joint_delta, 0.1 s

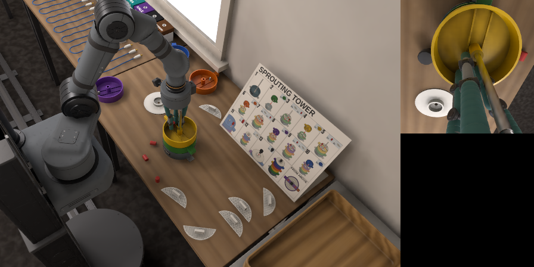R joints -49 69 21 125 -11 39 5, 443 8 97, 1 -2 -100, -58 -82 1, 22. Torso joints 712. Base. Camera -21 -618 1092, 41 44 -80, 79 -61 8

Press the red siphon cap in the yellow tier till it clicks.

R501499500499500501495511
